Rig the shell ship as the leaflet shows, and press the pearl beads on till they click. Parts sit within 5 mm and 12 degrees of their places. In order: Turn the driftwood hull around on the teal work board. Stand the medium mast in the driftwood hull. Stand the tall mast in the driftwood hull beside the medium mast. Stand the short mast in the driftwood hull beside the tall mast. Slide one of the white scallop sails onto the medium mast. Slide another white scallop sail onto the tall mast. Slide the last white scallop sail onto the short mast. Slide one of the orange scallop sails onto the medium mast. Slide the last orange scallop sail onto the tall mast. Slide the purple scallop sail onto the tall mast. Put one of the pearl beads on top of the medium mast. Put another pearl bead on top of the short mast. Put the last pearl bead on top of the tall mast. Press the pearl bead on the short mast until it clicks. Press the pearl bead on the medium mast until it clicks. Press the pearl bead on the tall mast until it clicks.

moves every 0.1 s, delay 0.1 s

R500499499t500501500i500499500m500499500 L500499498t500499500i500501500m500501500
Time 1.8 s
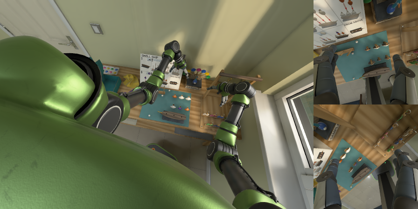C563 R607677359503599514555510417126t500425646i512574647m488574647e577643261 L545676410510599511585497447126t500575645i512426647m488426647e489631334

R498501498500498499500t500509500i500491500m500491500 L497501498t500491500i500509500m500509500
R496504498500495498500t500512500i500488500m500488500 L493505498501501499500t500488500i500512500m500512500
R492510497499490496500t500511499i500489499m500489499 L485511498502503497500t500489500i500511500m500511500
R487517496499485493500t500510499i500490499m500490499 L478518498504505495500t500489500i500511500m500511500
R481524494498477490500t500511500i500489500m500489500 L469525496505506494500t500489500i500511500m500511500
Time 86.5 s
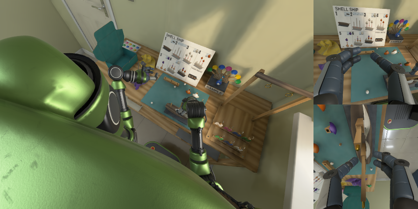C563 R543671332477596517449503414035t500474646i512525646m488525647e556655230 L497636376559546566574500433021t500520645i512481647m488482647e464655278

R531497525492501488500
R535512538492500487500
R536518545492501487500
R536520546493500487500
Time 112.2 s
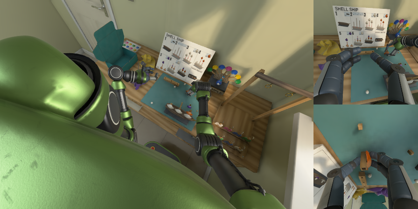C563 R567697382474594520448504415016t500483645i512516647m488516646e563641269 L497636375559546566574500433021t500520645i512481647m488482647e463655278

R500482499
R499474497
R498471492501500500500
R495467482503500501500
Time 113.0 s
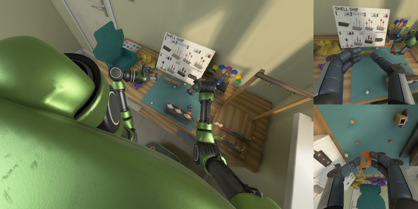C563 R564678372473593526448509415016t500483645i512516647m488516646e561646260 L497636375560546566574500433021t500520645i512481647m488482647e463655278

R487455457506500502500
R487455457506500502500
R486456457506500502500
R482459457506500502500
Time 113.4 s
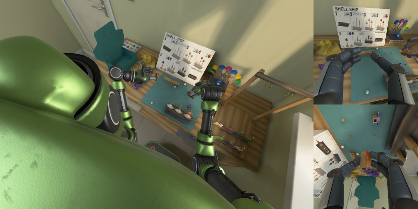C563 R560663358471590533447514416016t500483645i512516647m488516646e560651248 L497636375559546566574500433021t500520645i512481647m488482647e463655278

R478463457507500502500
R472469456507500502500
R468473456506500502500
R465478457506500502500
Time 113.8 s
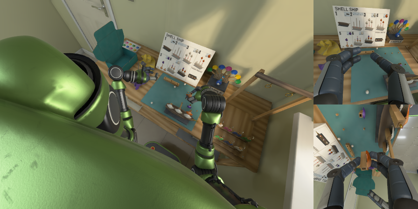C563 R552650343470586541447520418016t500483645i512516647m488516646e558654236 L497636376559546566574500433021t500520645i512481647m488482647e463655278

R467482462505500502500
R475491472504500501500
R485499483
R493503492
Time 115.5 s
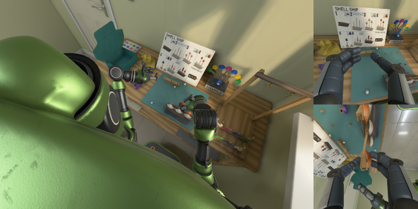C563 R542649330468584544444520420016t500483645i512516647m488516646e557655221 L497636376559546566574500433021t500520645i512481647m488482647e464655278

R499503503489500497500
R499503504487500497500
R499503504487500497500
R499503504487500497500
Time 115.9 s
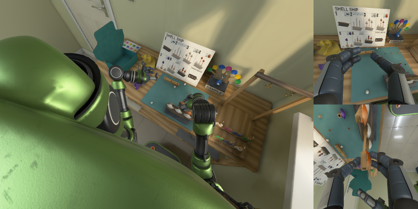C563 R541650331471589534444513418016t500483645i512516647m488516646e556655229 L497636376559546566574500433021t500520645i512481647m488482647e464655278

R498503503489500498500
R499503503490500498500
hold
hold
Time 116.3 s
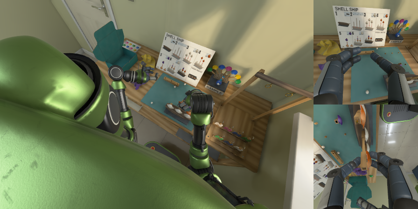C563 R541652332473594521444503417016t500483645i512516647m488516646e555653239 L497636376559546566574500433021t500520645i512481647m488482647e464655278

hold
hold
hold
R500508499
R501517500
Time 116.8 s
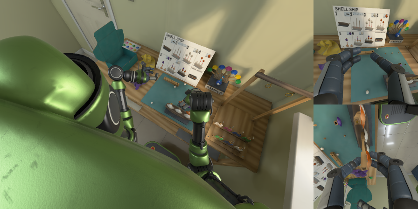C563 R541652332474595519444501417016t500483645i512516647m488516646e554653240 L497636376559546566574500433021t500520645i512481647m488482647e464655278

R501527500
R502532500
R502534500
R502532500
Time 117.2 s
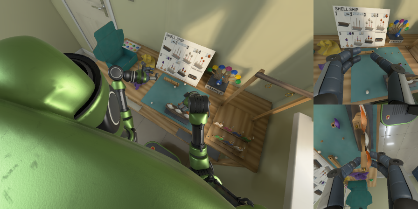C563 R541661333474595518444501417016t500483645i512516647m488516646e555654236 L497636376559546566574500433021t500520645i512481647m488482647e464655278

R501525500
R500518500t500508497i500491496m500493497
R500510499t500503499i500497499m500497499
Rt500499500i500501500m500501500
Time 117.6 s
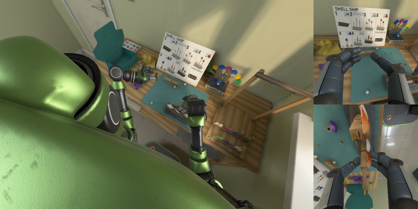C563 R542670333474595519444501417016t500483645i512516647m488516646e556655231 L497636376559546566574500433021t500520645i512481647m488482647e464655278

Rt500498500i500502500m500502500
R500500499t500497500i500503500m500503500
Rt500496500i500504500m500504500
Rt500494500i500507500m500506500
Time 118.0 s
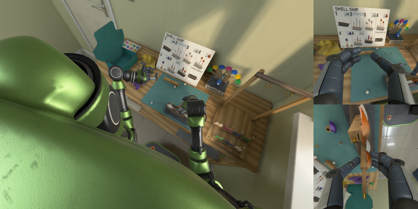C563 R542671333474595519444501417022t500480645i512519647m488518646e556655230 L497636376559546566574500433021t500520645i512481647m488482647e464655278

Rt500496500
Rm500504500
hold
hold
Ri500500499
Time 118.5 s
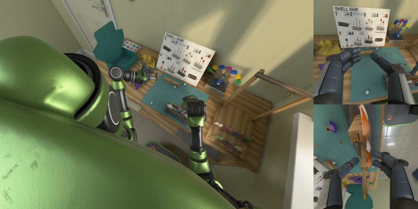C563 R542671333474595519444501417033t500475645i512525646m488525646e556655230 L497636376559546566574500433021t500520645i512481647m488482647e464655278

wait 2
R500490499
R500479499t500499500
R502466498t500503500i500498500m500497500
R505458496t500501500i500499500m500499500
R510449495t500504499i500497499m500497499
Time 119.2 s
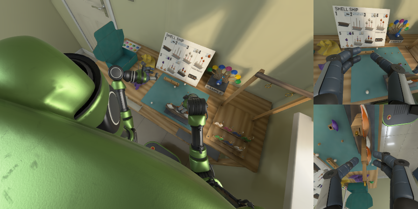C563 R542665333474595519444501417032t500475645i512525646m488524646e555654233 L497636376559546566574500433021t500520645i512481647m488482647e464655278

R514445493t500499500i500500501m500501500
R517450494500499500500i500500501
R517462497t500498501m500501501
R518485502500499500500
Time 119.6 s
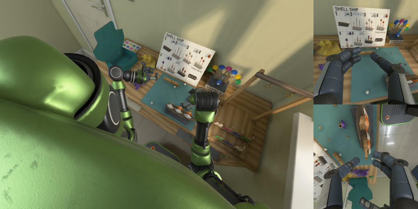C563 R546647332474595519444502417030t500476645i512524647m488523646e555653242 L497636376559546566574500433021t500520645i512481647m488482647e464655278

R518507507501499499500
R519531512
R520546516501499500500
R520555518501499500500
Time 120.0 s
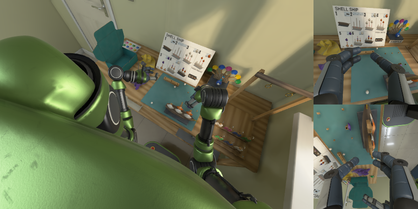C563 R552647334474595519445502416031t500475646i512524647m488524647e557652244 L497636376559546566574500433021t500520645i512481647m488482647e464655278

R520558519501499500500
R520558519
R520558519501499500500
R519556518
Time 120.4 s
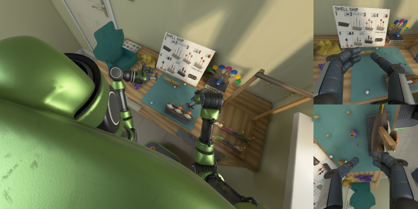C563 R559666341474595519447502415031t500475646i512524647m488524647e558653239 L497636376559546566574500433021t500520645i512481647m488482647e463655278

R518552517
R514541513502500499500
R510529510
R505516505
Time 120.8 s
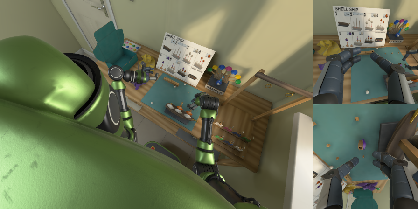C563 R565685347473594519447502415031t500475646i512524647m488524647e559653239 L497636376559546566574500433021t500520645i512481647m488482647e463655278

hold
R501501499
R501499499500500500500
hold
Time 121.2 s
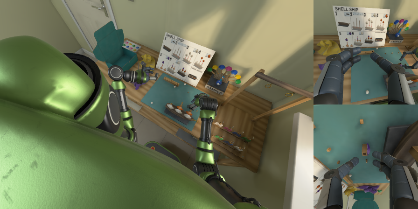C563 R566689349474594520447504415031t500475646i512524647m488524647e560653239 L497636376559546566574500433021t500520645i512481647m488482647e463655278

R500500499
R500505499
R500512499501499500500
R500517499
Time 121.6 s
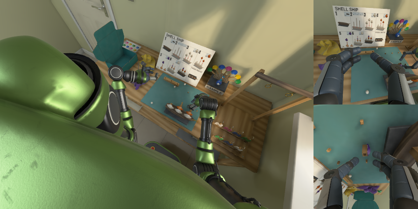C563 R566690349474594520447503415031t500475646i512524647m488524647e560653239 L497636376559546566574500433021t500520645i512481647m488482647e463655278

R500519499
R500518499500500500500
R500516498
R500510498
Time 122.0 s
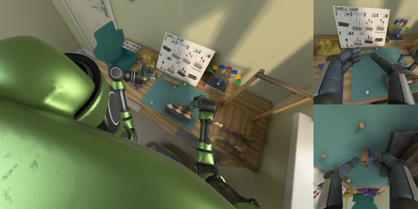C563 R566696349474594520448504415031t500475646i512524647m488524647e560654238 L497636376559546566574500433021t500520645i512481647m488482647e463655278

hold
R500501499
Rt500504500i500495500m500495500
Rt500505500i500494500m500494500
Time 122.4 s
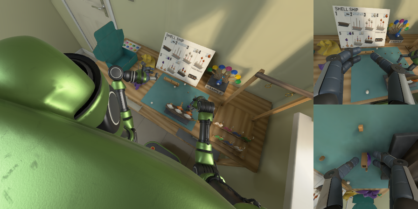C563 R566698349474594520448504415031t500475646i512523647m488523647e560654237 L497636376559546566574500433021t500520645i512481647m488482647e463655278

Rt500505500i500494500m500494500
Rt500505500i500494500m500494500
Rt500505500i500494500m500494500
Rt500505500i500494500m500494500
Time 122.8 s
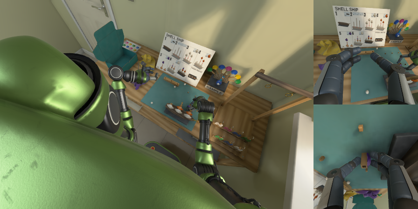C563 R566699349474594520448504415018t500482646i512516647m488516647e560654237 L497636376559546566574500433021t500520645i512481647m488482647e463655278

Rt500502499i500497499m500497499
Rt500507497i500494497m500494497
Rt500512495i500491496m500491496
Rt500513495i500490496m500490496
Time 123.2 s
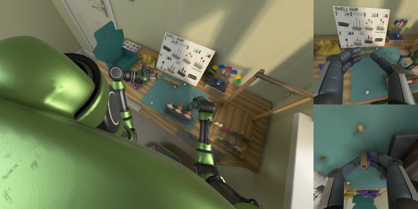C563 R566699349474594520448504415015t500483645i512515647m488515647e560654237 L497636376559546566574500433021t500520645i512481647m488482647e463655278

Rt500513495i500489496m500490496
hold
hold
R500490499
R500480499
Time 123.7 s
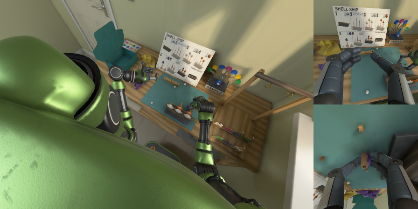C563 R566699349474594520448504415014t500484645i512515647m488515647e560654237 L497636376559546566574500433021t500520645i512481647m488482647e463655278

R499470497501500500500
R497465494502500500500
R492458488504500501500
R488450482506500502500
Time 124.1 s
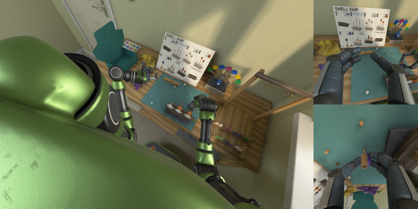C563 R566690348474594521448505415014t500484645i512515647m488515647e559654237 L497636376559546566574500433021t500520645i512481647m488482647e463655278

R485443478508500502500
R484440476509500502500
R483439476509500502500
R483440476509500502500
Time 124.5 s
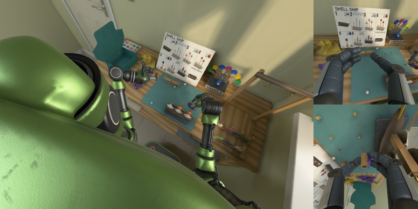C563 R562672342472592529448511416014t500484645i512515647m488515647e558655231 L497636376559546566574500433021t500520645i512481647m488482647e463655278

R480442477509500502500
R475449479508501503500
R465462482508500503500
R458476486508500502500
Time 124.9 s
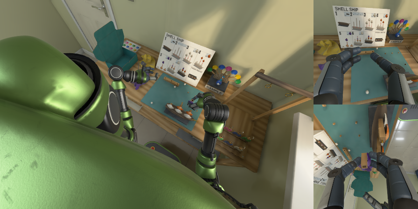C563 R555652334470587539447519418014t500484645i512515647m488515647e557655227 L497636376559546566574500433021t500520645i512481647m488482647e463655278

R463491490506500501500
R474501494
R487504497502500501500
hold
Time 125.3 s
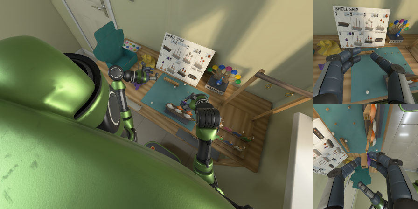C563 R543646331469583546446524419014t500484645i512515647m488515647e557655222 L497636376559546566574500433021t500520645i512481647m488482647e464655278

hold
hold
hold
R501500499499500500500
R502502501498500500500
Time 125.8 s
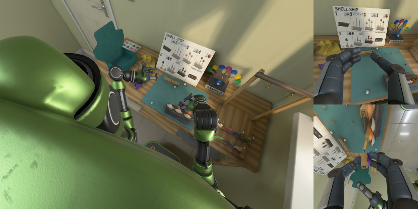C563 R541647331468583546446524419014t500484645i512515647m488515647e557655221 L497636376559546566574500433021t500520645i512481647m488482647e463655278

R502504501497500501500
R502505501497500501500
R502506499
R501506497
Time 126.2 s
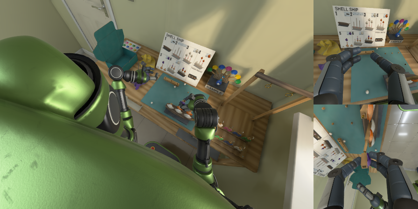C563 R542648331468584544446522419014t500484645i512515647m488515647e557655223 L497636376559546566574500433021t500520645i512481647m488482647e464655278

R500506497498500499500
R500505499494500498500
R499503502491500498500
R499502503489500498500
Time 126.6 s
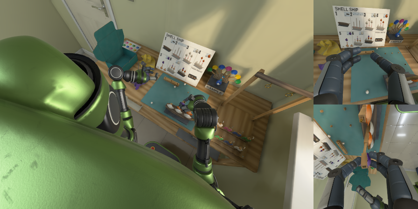C563 R542650331469586541446519418014t500484645i512515647m488515647e557655223 L497636376559546566574500433021t500520645i512481647m488482647e464655278

R499502504488500497500
R499502503487500497500
R499502503487500497500
R499503503488500498500
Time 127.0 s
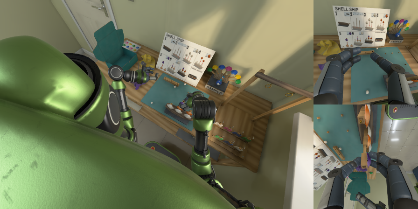C563 R542652332471591529446510416014t500484645i512515647m488515647e556654233 L497636376559546566574500433021t500520645i512481647m488482647e464655278

R499504502491500498500
R500505501494500499500
R500505500
R501506499
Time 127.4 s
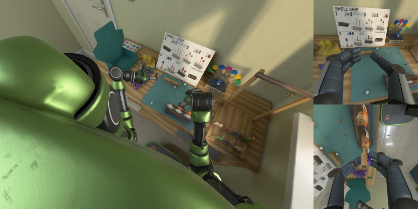C563 R542653333474595518447501416014t500484645i512515647m488515647e555653240 L497636376559546566574500433021t500520645i512481647m488482647e464655278

R501506499
R501507499
R501507499
R500507499
